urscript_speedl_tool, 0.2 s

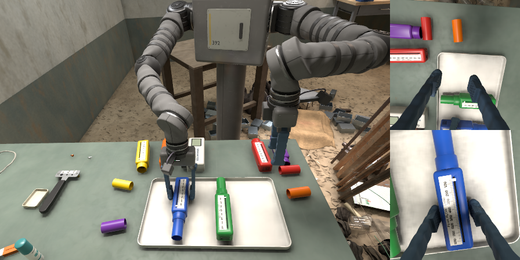R -76 581 438, -1 98 -22, -100 -1 4, 51. L 198 422 443, 6 100 0, -14 1 -99, 48. Camera 609, -3 60 80, 100 6 0

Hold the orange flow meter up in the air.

speedl(in_tool([0.008, 0.000, -0.034, 0.00, 0.00, 0.00]), a=5) # right
rq_move(135) # right
speedl(in_tool([0.017, -0.004, 0.015, 0.00, 0.04, -0.08]), a=5) # left
rq_move(132) # left
